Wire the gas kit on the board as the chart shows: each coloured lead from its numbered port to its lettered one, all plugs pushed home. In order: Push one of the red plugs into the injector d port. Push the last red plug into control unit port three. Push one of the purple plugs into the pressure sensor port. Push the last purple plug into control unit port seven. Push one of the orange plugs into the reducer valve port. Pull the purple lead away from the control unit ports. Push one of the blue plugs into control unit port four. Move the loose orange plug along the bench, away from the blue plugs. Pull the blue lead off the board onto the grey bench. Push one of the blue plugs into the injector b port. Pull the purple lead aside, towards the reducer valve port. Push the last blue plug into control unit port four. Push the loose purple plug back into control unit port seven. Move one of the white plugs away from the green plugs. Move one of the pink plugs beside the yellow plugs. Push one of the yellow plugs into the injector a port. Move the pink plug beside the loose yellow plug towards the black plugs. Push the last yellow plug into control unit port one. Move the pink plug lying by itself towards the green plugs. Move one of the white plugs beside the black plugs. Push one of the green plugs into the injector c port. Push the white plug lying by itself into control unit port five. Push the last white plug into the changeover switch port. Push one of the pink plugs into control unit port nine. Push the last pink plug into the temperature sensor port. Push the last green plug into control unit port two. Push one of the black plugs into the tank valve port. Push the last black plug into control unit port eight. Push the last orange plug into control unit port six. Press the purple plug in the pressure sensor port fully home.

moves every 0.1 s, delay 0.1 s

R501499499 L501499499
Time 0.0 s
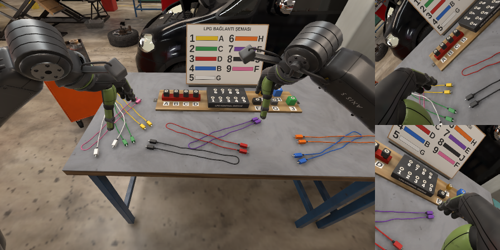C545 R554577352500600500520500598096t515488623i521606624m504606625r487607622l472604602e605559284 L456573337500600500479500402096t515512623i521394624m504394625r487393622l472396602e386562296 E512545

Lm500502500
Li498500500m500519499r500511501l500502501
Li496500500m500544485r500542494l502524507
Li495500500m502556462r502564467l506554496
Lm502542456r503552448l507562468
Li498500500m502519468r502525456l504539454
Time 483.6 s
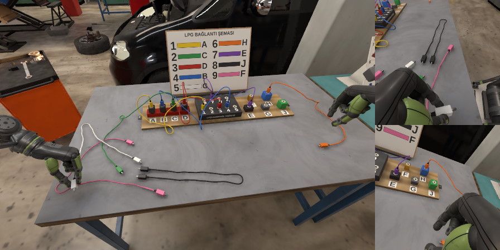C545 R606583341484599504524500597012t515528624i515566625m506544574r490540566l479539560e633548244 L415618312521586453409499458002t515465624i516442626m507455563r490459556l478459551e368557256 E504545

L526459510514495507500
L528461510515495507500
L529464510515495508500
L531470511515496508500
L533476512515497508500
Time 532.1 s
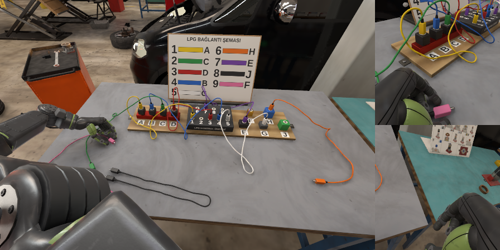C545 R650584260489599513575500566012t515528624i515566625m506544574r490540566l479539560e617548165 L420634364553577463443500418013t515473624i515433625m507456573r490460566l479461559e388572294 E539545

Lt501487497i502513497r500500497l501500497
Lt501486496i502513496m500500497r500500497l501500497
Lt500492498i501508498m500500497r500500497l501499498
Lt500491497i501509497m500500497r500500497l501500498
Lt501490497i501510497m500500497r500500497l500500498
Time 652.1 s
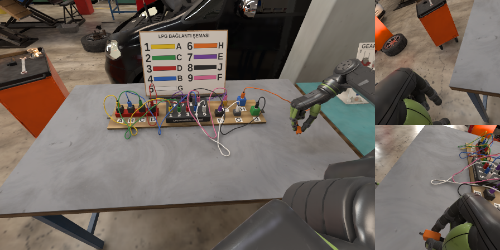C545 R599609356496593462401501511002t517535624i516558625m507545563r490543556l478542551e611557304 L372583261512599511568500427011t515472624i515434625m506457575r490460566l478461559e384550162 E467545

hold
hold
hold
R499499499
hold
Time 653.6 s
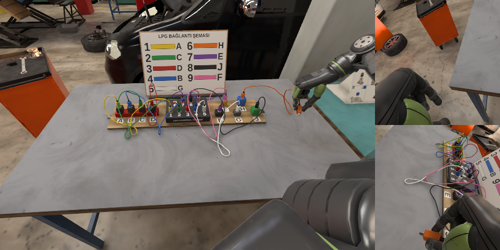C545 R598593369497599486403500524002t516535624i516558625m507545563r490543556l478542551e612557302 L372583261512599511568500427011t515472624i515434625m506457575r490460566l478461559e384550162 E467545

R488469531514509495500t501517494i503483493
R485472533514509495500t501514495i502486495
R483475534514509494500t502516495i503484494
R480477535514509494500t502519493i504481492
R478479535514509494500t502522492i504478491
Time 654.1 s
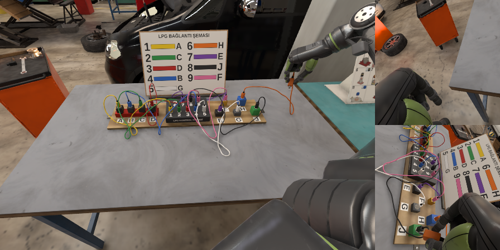C545 R591578388506599512409501541002t517535624i516558625m507545563r490543556l478542551e610554306 L372583261512599511568500427011t515472624i515434625m506457575r490460566l478461559e384550162 E467545

R475480534514510493500t502525490i504475489
R470483531513510493500t503527488i503473486
R464487527512510493500t504530486i505471485
R457491524512510492500
R452495521512509492500
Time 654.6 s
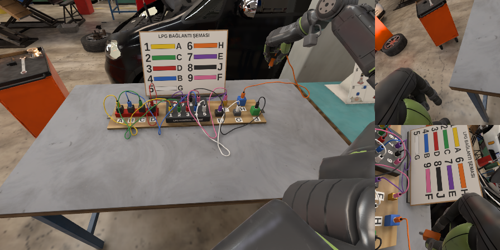C545 R576569406523592532418501557001t517535624i516558625m507545563r490543556l478542551e606549312 L372583261512599511568500427011t515472624i515434625m506457575r490460566l478461559e384550161 E467545

R448498518511509492500
R446501515511509491500e480487520
R446504512510509491500e475484523
R446506509509509492500
R446511505507509493500t502527488i505474487
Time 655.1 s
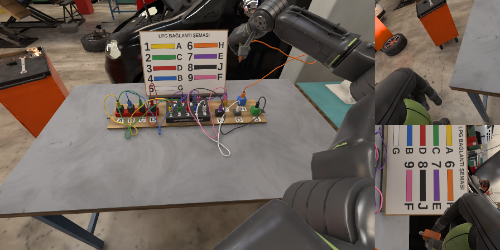C545 R548569416543579543429501570001t517535624i516558625m507545563r490543556l478542551e596543322 L372583261512599511568500427011t515472624i515434625m506457575r490460566l478461559e384550161 E467545

R448513501506509494500t501524490i504476489
R452514499506508494500t500515495i503484494m500500499r500500499l500500499
R457513499505507495500t500513496i502486495e460492520
R465511499504506496500
R474507498503504497500t501514495
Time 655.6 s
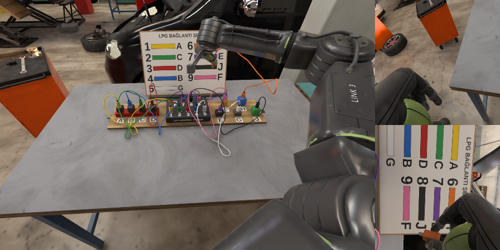C545 R523576417558569543440500580002t517534625i517558626m507545562r490543555l478542550e576538335 L372583261512599511568500427011t515472624i515434625m506457575r490460566l478461559e384550161 E467545

R486504498
hold
R501499499500500500500
hold
hold
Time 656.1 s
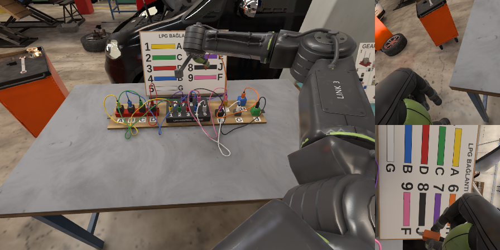C545 R517578416561567543442500582002t517534624i517558626m507545562r490543555l478542550e568537338 L372583261512599511568500427011t515472624i515434625m506457575r490460566l478461559e384550161 E467545

hold
hold
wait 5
Rt502514495m500500501l500500501
hold
hold
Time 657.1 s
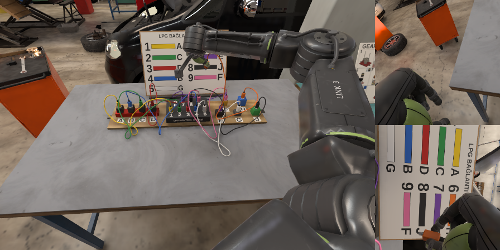C545 R518578416561567543442500582002t517534624i517558626m507545562r490543555l478542551e568537338 L372583261512599511568500427011t515472624i515434625m506457575r490460566l478461559e384550161 E467545

hold
hold
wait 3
R493502499500501500500
R484506499501501499500
R476510499501501499500
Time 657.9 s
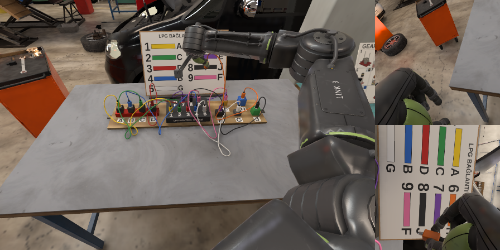C545 R516578416561567543443500582002t517534624i517558626m507545563r490543555l478542551e567537338 L372583261512599511568500427011t515472624i515434625m506457575r490460566l478461559e384550161 E467545

R471512499501501499500
R466514498501501499500
R465517498501502499500e462505506
R466521498501502499500e462507504
R468523498e463511503
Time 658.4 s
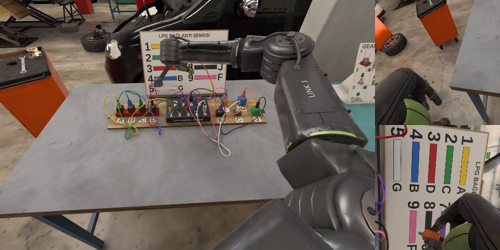C545 R500586416564565542445500584002t517534624i517558626m507545563r490543555l478542551e550539342 L372583261512599511568500427011t515472624i515434625m506457575r490460566l478461559e384550161 E467545

R473523498500501500500
R477522499
R481519499
R486516499
R493517499501500500500
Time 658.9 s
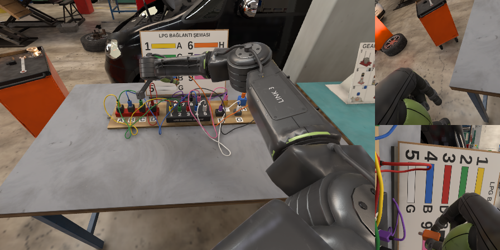C545 R485598415565564541447500585002t517534624i517558626m507545563r490543555l478542551e534546343 L372583261512599511568500427011t515472624i515434625m506457575r490460566l478461559e385550161 E467545

R499522500
R502524500
R502524500
R501523500e493512499
R501521499e492509499
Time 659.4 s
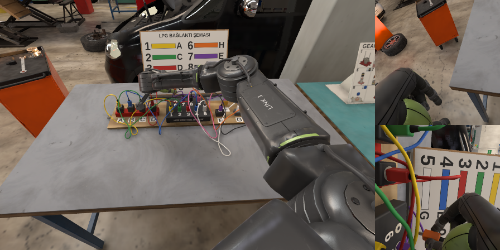C545 R483610415565564541447500585002t517534624i517558626m507545563r490543555l478542551e530553342 L372583261512599511568500427011t515472624i515434625m506457575r490460566l478461559e385550161 E467545

R502513499
Rt502514496
Rt499515496i501486495
hold
R501499500
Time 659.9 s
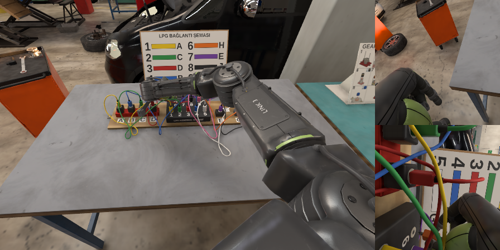C545 R484616415565564541447500585002t517534625i517558625m507545563r490543555l478542551e529556342 L372583261512599511568500427011t515472624i515434625m506457575r490460566l478461559e385550161 E467545

hold
hold
hold
R501503498501500500500
R501506497
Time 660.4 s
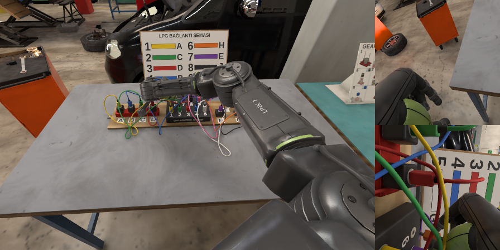C545 R483616415565564541447500585002t516535625i516558626m507545563r490543555l478542551e528556342 L372583261512599511568500427011t515472624i515434625m506457575r490460566l478461559e385550161 E467545

R501506498501500499500t501516495i503485495
R501504500
R501503500
R501503499
R501502499
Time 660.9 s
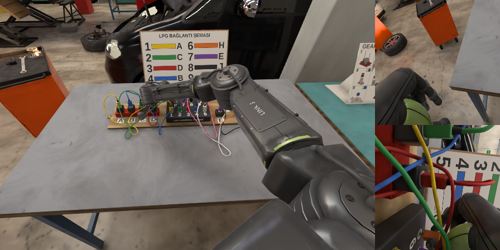C545 R483619415566562542447499585001t516536625i517559626m507545563r490543555l478542551e527558342 L372583261512599511568500427011t515472624i515434625m506457575r490460566l478461559e385550161 E467545

Rt501517494i502482493
R502501499t502520492i503478491
Rt502523491i503476490
Rt503525489i501473487
Rt504527488i496472486
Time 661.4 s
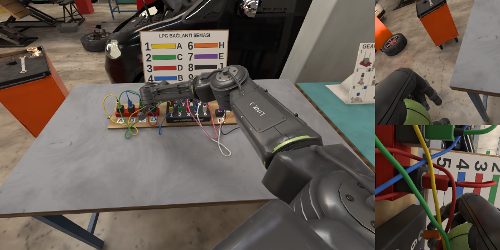C545 R483620415566563542446499584000t513538624i522558626m507545563r490543555l478542551e527558341 L372583261512599511568500427011t515472624i515434625m506457575r490460566l478461559e385550161 E467545

Rt507529486i503468483
Rt507527488i504471486
Rt507530486i505468484
Rt507525490i505473488m500500499l501500500
Rt506517494i503481493l501500499
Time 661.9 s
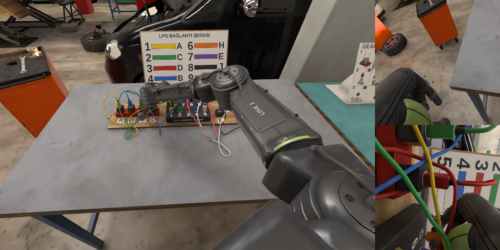C545 R483620415566562542447499585000t510537624i516558626m507545563r490543555l478542551e527558342 L373583261512599511568500427011t515472624i515434625m506457575r490460566l478461559e385550161 E467545

Rt506515495i503483494
R501497500
R501495500
R501495499501500503500
R499496498501500506500
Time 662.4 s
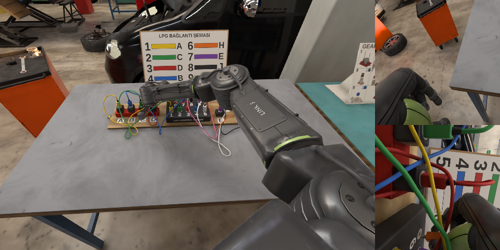C545 R483619415566563542447499585001t511536624i516559626m507545562r490543555l478542550e527558342 L372583261512599511568500427011t515472624i515434625m506457575r490460566l478461559e385550161 E467545

R499497499501500505500
hold
hold
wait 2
R503500499
R504500499
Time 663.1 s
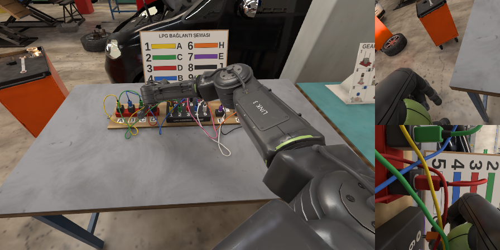C545 R482619415562566543447495585001t511536624i516559626m507545562r490543555l478542550e529557342 L372583261512599511568500427011t515472624i515434625m506457575r490460566l478461559e385550161 E467545

hold
hold
R501499500500500501500
R501500500500500503500
R501500499500500506500
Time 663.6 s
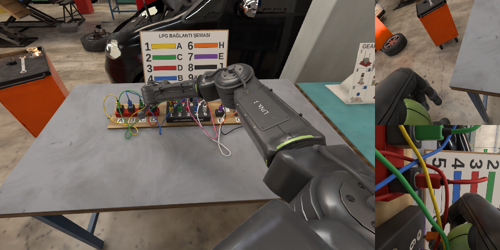C545 R483619415562566543447495585001t511536624i516559626m507545562r490543555l478542550e530557342 L372583261512599511568500427011t515472624i515434625m506457575r490460566l478461559e385550161 E467545

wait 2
R502499500
hold
R502500500
R502501500
R502502500
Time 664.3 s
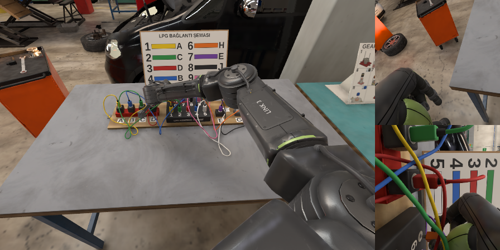C545 R483619414559569543447492585001t511536624i516559626m507545562r490543555l478542550e532557342 L372583261512599511568500427011t515472624i515434625m506457575r490460566l478461559e385550161 E467545

R501503500
R501503500501500500500
hold
R502502500t506519494i503480492m500500501l500500501
Rt506522492i503477490
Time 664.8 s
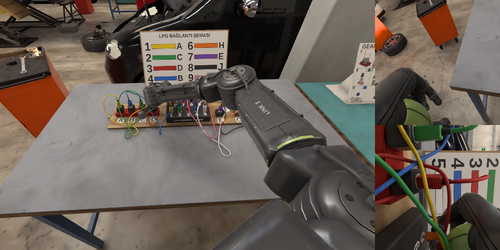C545 R483620415559569543448492585001t511536624i516559626m507545562r490543555l478542550e531558342 L372583261512599511568500427011t515472624i515434625m506457575r490460566l478461559e385550161 E467545

Rt507524491i504474489
R502501499t507527489i502471487
Rt508529487i502469484
Rt509531486i506467483
hold
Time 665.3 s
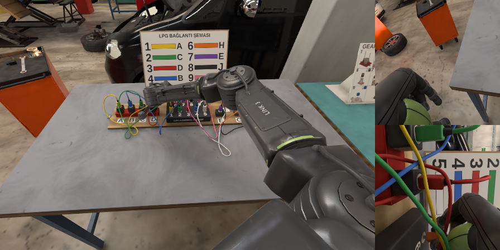C545 R483621415558569543447492585000t509537624i516559626m507545563r490543555l478542551e531558342 L372583261512599511568500427011t515472624i515434625m506457575r490460566l478461559e385550161 E467545

R504501499
R505503498
R506504497
R506505497
R506505498
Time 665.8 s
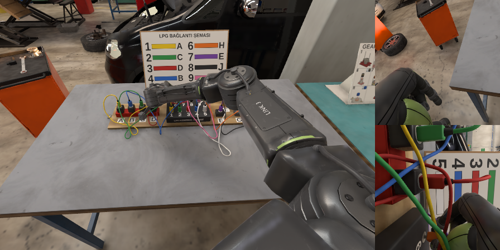C545 R483621414558569544447491584000t509537624i516559626m507545563r490543555l478542551e532558342 L373583261512599511568500427011t515472624i515434625m506457575r490460566l478461559e385550161 E467545

R506505498
hold
hold
R507505498
R509506498
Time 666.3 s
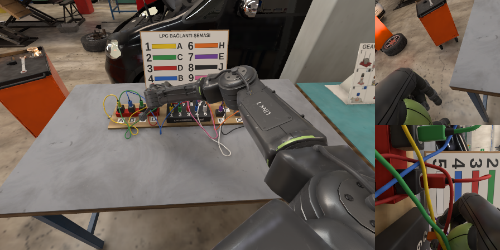C545 R483621414558569544447491584000t509538624i516559626m507545563r490543555l478542551e533559343 L373583261512599511568500427011t515472624i515434625m506457575r490460566l478461559e385550161 E467545

R509507498
R509507498
hold
R508507499
hold
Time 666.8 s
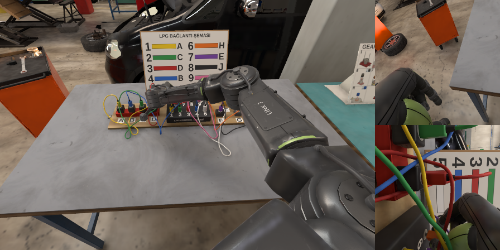C545 R484621414558569544447490584000t510538624i515560626m507545563r490543555l478542551e534559343 L373583261512599511568500427011t515472624i515434625m506457575r490460566l478461559e385550162 E467545

hold
R504504499
R502501500
R502501500
R502501500
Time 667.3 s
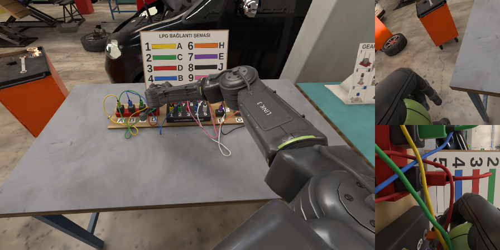C545 R484621414558569544447491584000t511537624i516559626m507545563r490543555l478542551e533559343 L373583261512599511568500427011t515472624i515434625m506457575r490460566l478461559e385550162 E467545

hold
hold
R503501499
hold
Rr499500500
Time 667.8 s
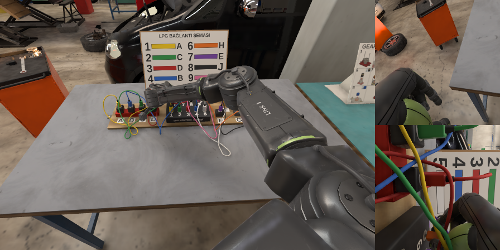C545 R483621414558569543447491585000t511537624i516559626m507545563r490543555l478542551e533559342 L373583261512599511568500427011t515472624i515434625m506457575r490460566l478461559e385550161 E467545

R503500499t507522491i505475489m500500502r500499502l500499501
Rt505505497i501492496m500498504r500499504l501498505
Rt505492500i500505499m500499507r500498508
Rt504491500i499507499r500499505
R502499499499497497500t503491501i499507500
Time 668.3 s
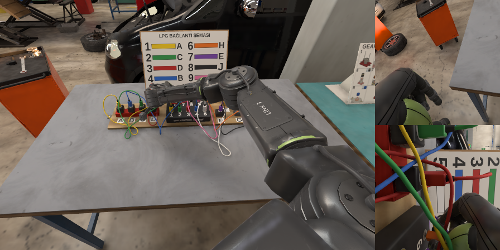C545 R484621414558569543447491585002t512535624i516560625m507543567r490542560l478540555e533559342 L373583261512599511568500427011t515472624i515434625m506457575r490460566l478461559e385550161 E467545

R501498500498494494500t501493501m499500502r500500502l500500502
R502497501498493494500i500501500m499500502
R502497500498493494500i500499500r500500502
R502498500m500500502r500500502l500500502e500494500
Rm500500502
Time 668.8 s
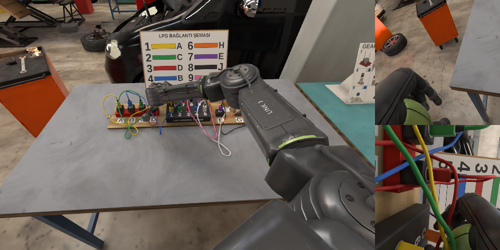C545 R484621414561565546439500580015t516525625i515566625m506544572r490541564l478540558e534557343 L372583261512599511568500427011t515472624i515434625m506457575r490460566l478461559e385550161 E467545

Rt500501499m500500502
Rt499506499i500495500r500499501l501499501
Rt499506500m500500501
Rt499504500i500495500
Rt500503500i501495500
